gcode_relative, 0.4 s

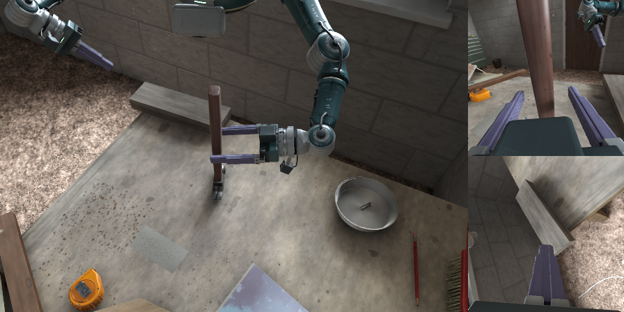R 324 -169 172, -37 57 -73, 54 -51 -67, 0. L 430 236 164, 38 -91 -16, -92 -38 1, 71. Camera 902 518 793, -56 -29 -77, -46 89 1

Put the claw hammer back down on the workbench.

T1 G91 G1 X0.0 Y0.0 Z0.0 A0.0 B0.0 C0.0 S0.1
T2 G91 G1 X0.0 Y0.0 Z0.0 A0.0 B0.0 C0.0 S24.4
